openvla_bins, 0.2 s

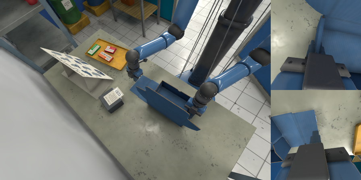R 3 -75 883, 9 46 89, -77 -53 35, 0. L 308 160 764, -18 72 67, -77 -53 36, 13. Base. Camera 820, -13 -42 -90

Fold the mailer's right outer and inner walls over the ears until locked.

118 127 149 135 132 125 0 128 128 128 128 128 128 18 128 128 128
